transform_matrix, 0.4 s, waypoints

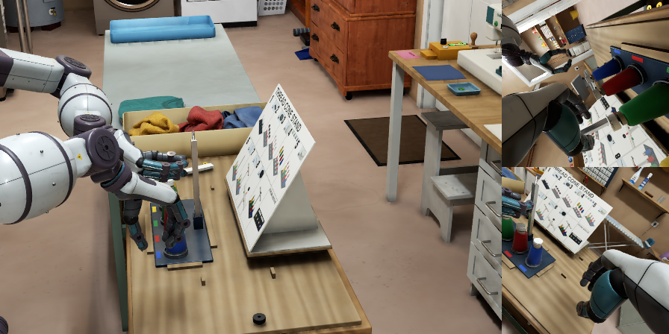R 567 -329 180, 0 0 -100, 98 22 0, 33, tips 21 31 153, 33 84 154, 9 85 154. L 639 6 197, 99 -2 -13, 1 100 -1, 35, tips 21 -30 153, 34 -85 155, 9 -85 155. Base. Camera 564 -1747 971, 13 90 -41, 99 -15 -2
right matrix: -0.220 0.976 -0.005 0.567 0.976 0.220 0.003 -0.329 0.004 -0.004 -1.000 0.180; gripper: 0.033; thumb: 0.021 0.031 0.153; index: 0.033 0.084 0.154; middle: 0.009 0.085 0.154
left matrix: -0.133 0.015 0.991 0.639 -0.005 1.000 -0.016 0.006 -0.991 -0.007 -0.133 0.197; gripper: 0.035; thumb: 0.021 -0.030 0.153; index: 0.034 -0.085 0.155; middle: 0.009 -0.085 0.155
base: 0.000 0.000 0.000

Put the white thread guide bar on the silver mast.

right matrix: -0.220 0.976 -0.004 0.567 0.976 0.220 0.003 -0.329 0.004 -0.003 -1.000 0.181
left matrix: -0.548 -0.051 0.835 0.609 -0.112 0.994 -0.012 0.117 -0.829 -0.100 -0.550 0.195; gripper: 0.034; thumb: 0.021 -0.031 0.153; index: 0.034 -0.085 0.154
